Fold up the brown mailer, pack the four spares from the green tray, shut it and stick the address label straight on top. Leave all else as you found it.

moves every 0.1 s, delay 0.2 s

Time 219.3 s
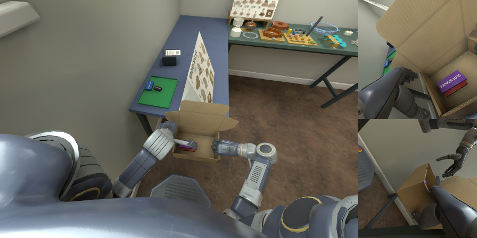C557 R554664305483589543402481501002t517539622i523557626m504556627r486556622l473561609e547632226 L490635311497600501486501401090t515506624i521402626m504399625r487399622l473404607e442631245 E512557

R500499499501503503500 L454496517501500504500
R500499499501503503500 L464495525501500504500
R501499499500502503500 L479494537500501503500
L492494548500501502500
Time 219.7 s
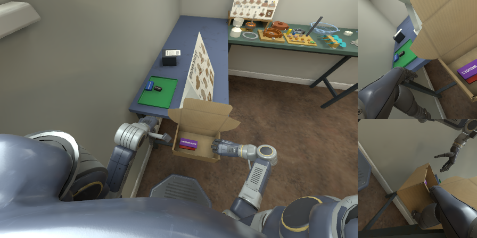C557 R554664305482588544403478505002t518539622i523557626m504556627r486556622l473561609e546631225 L469633317494600502487502401094t515508624i521398626m504399625r487398622l473401605e439628234 E512557

R500499500500501502500 L499493554500501502500
L500492554500501502500
R499499499501500501500 L499492553500501502500
L497494552
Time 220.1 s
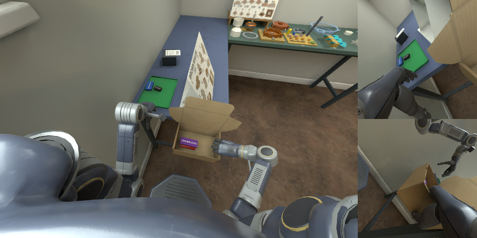C557 R554664305482588544403476507002t518539622i523557626m504556627r486556622l473561609e545631225 L465630338491600502485500401094t515508624i521398626m504399625r487398622l473401605e454633254 E512557

L494496552501500502500
L490498552501500503500
L489499552502499503500
L488499552502498503500
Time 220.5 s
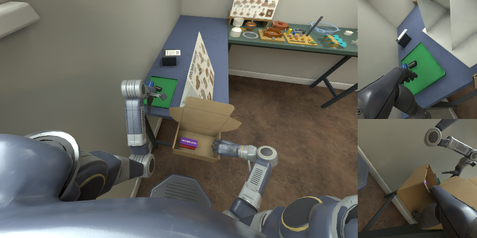C557 R554664305482588544403476507002t518539622i523557626m504556627r486556622l473561609e545631225 L463628362489599501484499401094t515508624i521398626m504399625r487398622l473401605e463629276 E512557

L488499552502498503500
L488500552502499503500
L488500551501499504500
L489500550501498504500
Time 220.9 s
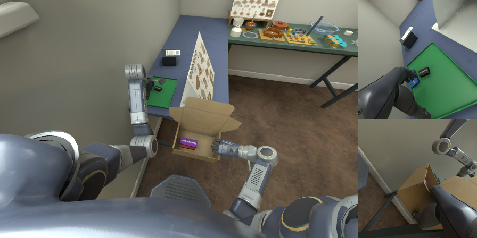C557 R554664305482588544403476507002t518539622i523557626m504556627r486556622l473561609e545631224 L458628385485599502486500401094t515508624i521398626m504399625r487398622l473401605e466621293 E512557

L491500542
L493500531502499502500
L496500516
hold
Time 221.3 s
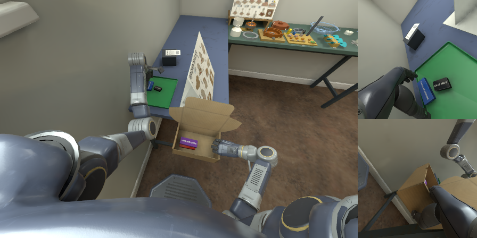C557 R554664305482588544403477507002t518539622i523557626m504556627r486556622l473561609e545631224 L453628405481598501488499401094t515508624i521398626m504399625r487398622l473401605e464610307 E512557

Rt503532482
hold
hold
L500499499
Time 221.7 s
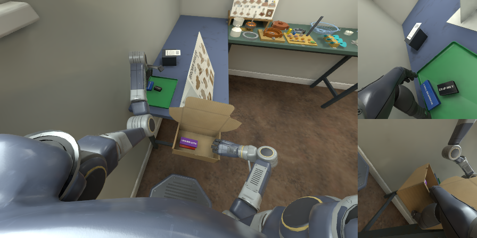C557 R554664305482588544403477507002t518539622i523557626m504556627r486556622l473561609e545631224 L453628407480598502488500401094t515508624i521398626m504399625r487398622l473401605e464608310 E512557

L500503499500500502500
L500512499501499505500
L501519499501499505500t500498501i500499500r500501500l499499500
L501521499500499504500t500493501i500501500m500501500
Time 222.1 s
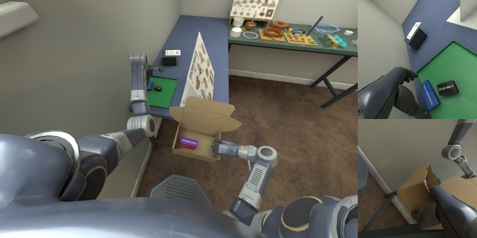C557 R554664305482588544403476507002t518539622i523557626m504556627r486556622l473561609e545631224 L453629407478597503488500401094t515508624i521398626m504399625r487398622l473401605e464608309 E512557

L500518500t500498500i500501500m500502500r500502500
L500515499i500501500
L500509499i500499499
L500503499
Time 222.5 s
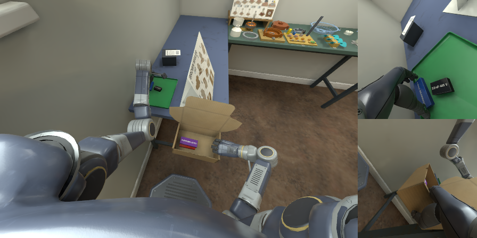C557 R554664305482588544403476507002t518539622i523557626m504556627r486556622l473561609e545631224 L453638408473596503490500401088t515505625i521403627m504400625r487400622l472400605e464611307 E512557

Lt500501500i500493498r500503500l501502501
Lt500497501i500495499m500502500
Lt500494501i500497499m500503500r500504500l500503501
Lt500493501i500501500r500502500l500502501
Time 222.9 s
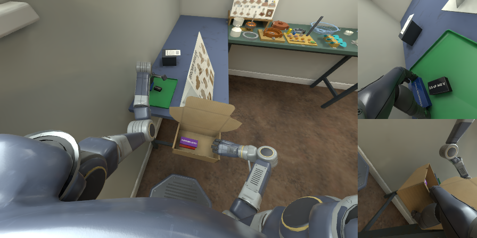C557 R554664305482588544403476507002t518539622i523557626m504556627r486556622l473561609e545631224 L453640408473596503490500401089t515506625i521403627m504400625r488402622l472401605e464611306 E512557

Lt500503499i500499499m500503500r500502500
Lt500507498i500502499m500505500r500504500l500505502
Li500502499r500504500l500503501
Lt500504499i500504500m500505500r500504500l500503501
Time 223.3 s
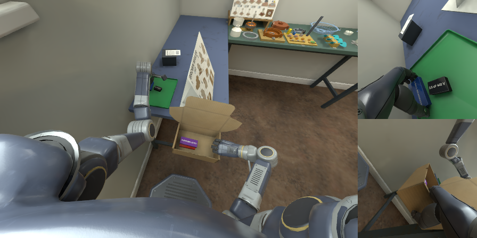C557 R554664305482588544403476507002t518539622i523557626m504556627r486556622l473561609e545631224 L453640408473596503490500401084t515502625i521401626m504404625r488405622l472404606e464611306 E512557

Li500505500m500499500r500504500l500506501
Li500505500r500504500l500510502
Li500504500r500504500
Li500505500r500505500l500506500
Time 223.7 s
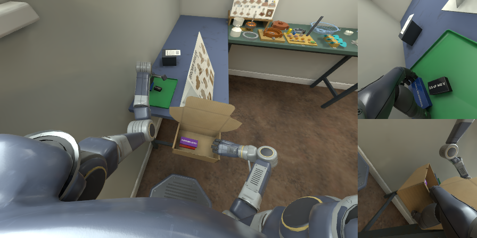C557 R554664305482588544403477507002t518539622i523557626m504556627r486556622l473561609e545631224 L453640408473596503490500401085t515508624i521407626m504407626r488410622l472411609e464611306 E512557

Li500505500r500505500l500504500
Lt500496501i501500500r500499500l500495500
Lt500491502i500501500m500502500r500498500l500492500
Lt500488502i500503500m500503500
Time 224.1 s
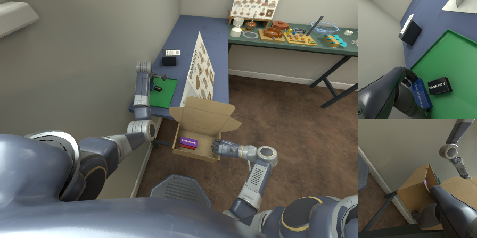C557 R554664305482588544403476507002t518539622i523557626m504556627r486556622l473561609e545631224 L453640408473596503490500401084t515508624i521412625m504406625r488416622l472419609e464611306 E512557

Lt500491501i500503500
Li500504501m500502500
Li500506501l500501500
Lm500502500r500501500
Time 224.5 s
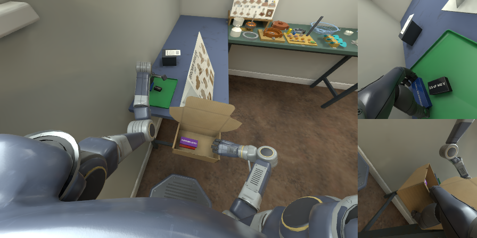C557 R554664305482588544403476507002t518539622i523557626m504556627r486556622l473561609e545631224 L453640408473596503490500401076t515501625i521410625m504408625r488413622l472411609e464611306 E512557

Li500507500
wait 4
L500498499
L500492499
L500483499
L500477499
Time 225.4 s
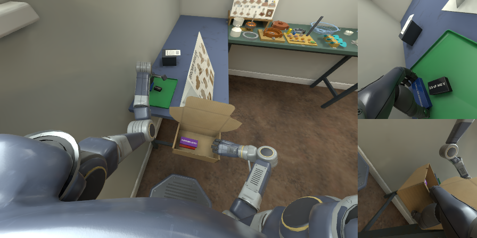C557 R554664305482588544403476507002t518539622i523557626m504556627r486556622l473561609e545631224 L453640408473596503490500401076t515502625i521411626m504409626r488414622l472412609e464611306 E512557

L500476499
L500482499
hold
L500498499500500501500
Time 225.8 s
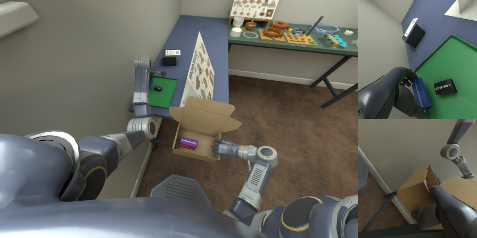C557 R554664305482588544403477507002t518539622i523557626m504556627r486556622l473561609e545631224 L453632407473596503490500401076t515502625i521411626m504409626r488414622l472412609e464609308 E512557

hold
hold
L503498486500503499500e504507492
L506498473500505498500
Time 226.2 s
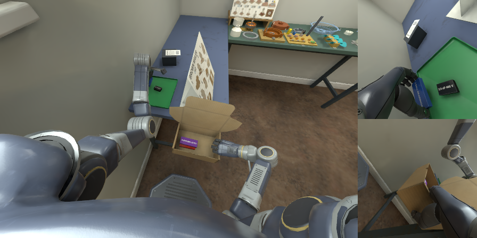C557 R554664305482588544403477507002t518539622i523557626m504556627r486556622l473561609e545631224 L453630408472596503490500401076t515502625i521411626m504409626r488414622l472412609e464609309 E512557

L508497460499508497500
L510497451499510496500t501493501
L511497446499511496500
L511497446498511497500
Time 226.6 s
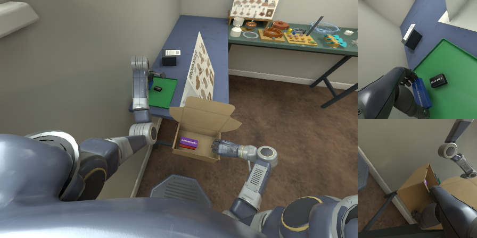C557 R554664305482588544403476507002t518539622i523557626m504556627r486556622l473561609e545631224 L455630398475597504482500402076t515502625i521411626m504409626r488414622l472412609e465615302 E512557

L512497447498512496500
L512498447498512496500
L511498446498511496500
L510498446497512497500
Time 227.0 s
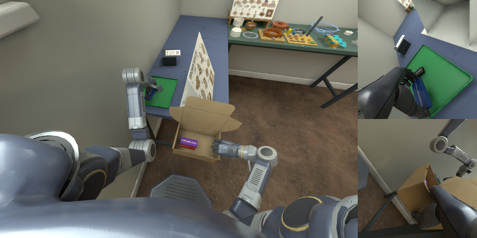C557 R554664305482588544403476507002t518539622i523557626m504556627r486556622l473561609e545631224 L460629378480598507468500405076t516502625i521411626m504409626r488414622l472412609e464624288 E512557

L509500447497514498500
L508503448497516499500
L506504448497518501500
L505504449497519501500
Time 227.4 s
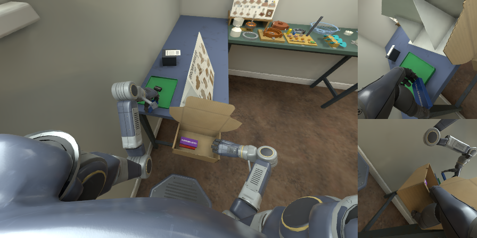C557 R554664305482588544403476507002t518539622i523557626m504556627r486556622l473561609e545631225 L465628353487599508449500414076t516501625i521411626m504409626r488414622l472412609e460630273 E512557

L507504450498519501500
L510505454499519502500
L519504466500519503500
L528502478502518503500
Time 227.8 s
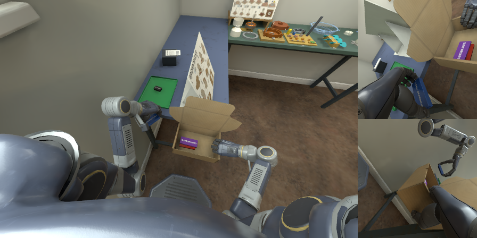C557 R554664305482588544403476507002t518539622i523557626m504556627r486556622l473561609e545631225 L467630334487599508430497429076t516501625i521411626m504409626r488414622l472412609e455632258 E512557

L533502486504518503500
L534502489505518503500t499493501
L535501489505518503500
L535501489505518502500
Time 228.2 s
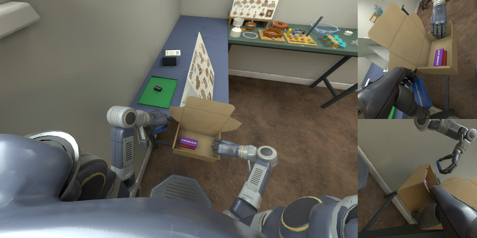C557 R554664305482588544403476507002t518539622i523557626m504556627r486556622l473561609e545631225 L478632320486598516411494454076t516501625i521411626m504409626r488414622l472412609e452632250 E512557

L535502490504518501500
L536503490502518501500
L537504491500519500500
L537504492499519500500
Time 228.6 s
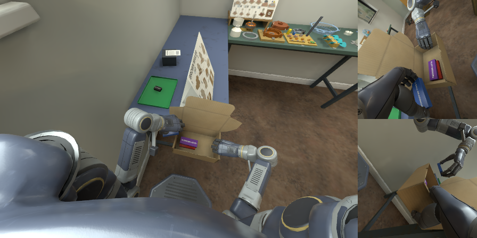C557 R554664305482588544403477507002t518539622i523557626m504556627r486556622l473561609e545631225 L494633317488596526402493479076t515501625i521411626m504409626r488414622l472412609e450632251 E512557

L536506493499518500500
L533511494499517500500
L522524497499511499500
L512535499499505499500
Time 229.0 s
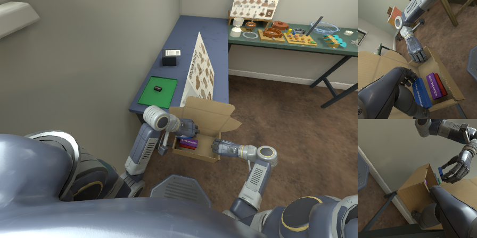C557 R554664305482588544403476507002t518539622i523557626m504556627r486556622l473561609e545631225 L510635313494596528401492507076t515501625i521411626m504409626r488414622l472412609e454633258 E512557

L503537500
L499532500
L497522499
L498513499t501495501i499504500
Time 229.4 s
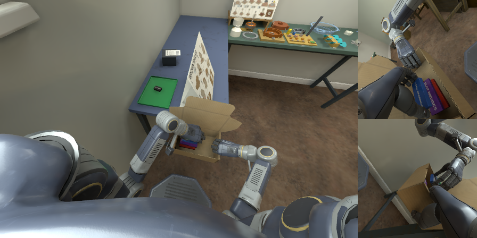C557 R554664305482588544403476507002t518539622i523557626m504556627r486556622l473561609e545631225 L517648313498596527402492518076t515501625i521411626m504409626r488414622l472412609e452633255 E512557

L499507500t500498500i500501500
L499504500t500501500i500499500m500499500r500499500l500499500
Lt500502500i500498500m500497500r500497500
R500498499 Lt500503500i500497500m500496500r500496500l500498500
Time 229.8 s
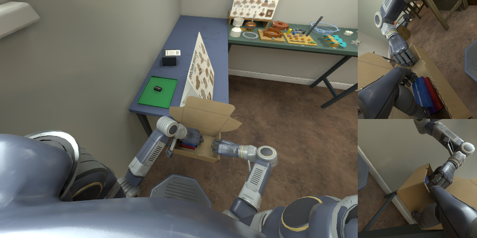C557 R554664305482588544403476507002t518539622i523557626m504556627r486556622l473561609e545631225 L517656313498596527402493518077t515502625i521411625m504409626r488414622l472412609e450632252 E512557

Lt500503500i500497500m500496500r500496500l500496499
Lt500501500i500495500m500495500r500495500l500495498
Lt500499500i500493500m500495500r500489500l500492496
Lt500499500l500492497
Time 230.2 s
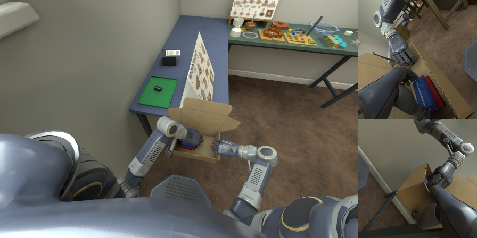C557 R554664305482588544403477507002t518539622i523556626m504556627r486556623l473561609e545631225 L517656313498596527402493518084t515505625i521407626m504405626r488411622l472409609e449632251 E512557

hold
Lt500501500
L500499498
Rt503533481i498484493 L500492497
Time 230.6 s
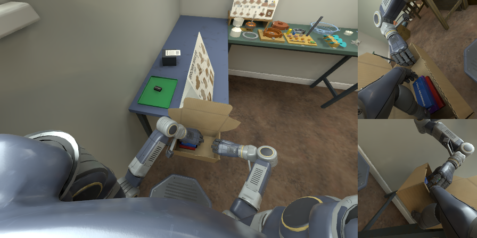C557 R554664305482588544403477507002t518539622i523556626m504556627r486556623l473561609e545631225 L517656313498596527402493518089t515505625i521400625m504401626r488400622l472401605e449632251 E512557

L500482496
L499470495
Ri497486494 L498463494500499500500t500499500i500504500m500504500r500503500
Rr502490495l502499500 L493468496498494499500t500498500r500504500
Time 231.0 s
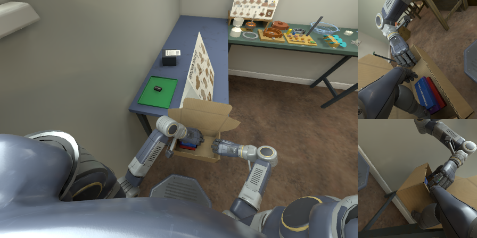C557 R554664305482588544403477507002t518538622i524556626m504556627r486556623l473561609e545631225 L517652312498596527402493518090t515505625i521400626m504401626r488400622l472400605e450632252 E512557

L487478498496489499500t500494500i500504500m500504500r500504500l500503502
Rl499500500 L482486501494485499500t500493499i500504500m500505500r500504500l501506503
Rl500501500 L479491503493483498500t500495499i500504500m500505500r500508500l501507503
L478493504493482498500t500493499i500504500m500505500r500504500l500506503
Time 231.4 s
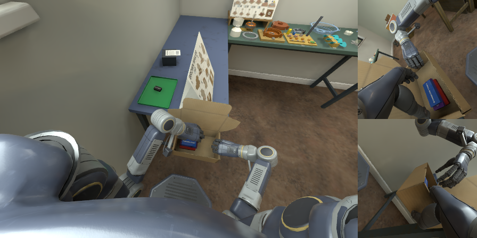C557 R554664305482588544403477507002t518539622i524556626m504556627r486556623l474561609e545631225 L514640311497597524401494510083t515503625i521405626m504404626r488403622l472400605e452633256 E512557

Rl500499500 L479493503493482498500t500494500i500508500m500508500r500507500l500507502
L479493503493483498500i500510500m500505500l500509501
L479493503494483499500t500495500i500507500m500508500r500508500l500504500
L477493504494483499500i500504500r500505500l500501499
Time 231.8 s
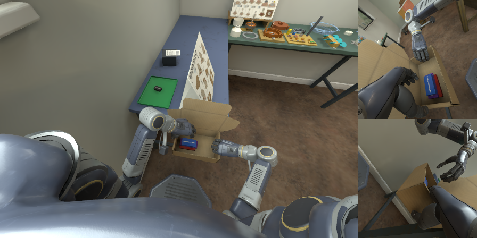C557 R554664305482588544403477507002t518539622i524556626m504556627r486556623l474561609e545631225 L505636312495599513401497483068t515494624i521410626m504411626r488410622l472410609e452633254 E512557

L474493505494483499500t500496500i500505500m500505500r500505500l500503500
L466495508496485499500t500496500m500504500r500505500
L457497511499487499500t500496500l500504500
L451498513500487500500t500496500
